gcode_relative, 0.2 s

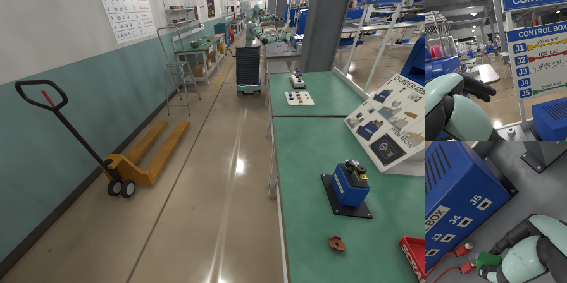R 596 -166 89, 23 94 -26, 62 -35 -71, 4, tips 13 27 104, 13 50 105, 6 38 53. L 529 254 322, 36 -60 -71, -93 -15 -34, 81, tips 13 10 103, 18 -89 104, 3 -90 105. Base. Camera 170 -3488 600, -24 77 -59, 97 21 -11

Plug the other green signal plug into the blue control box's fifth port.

T1 G91 G1 X6.1 Y-3.7 Z-0.4 A5.8 B6.7 C-6.2 S0.0
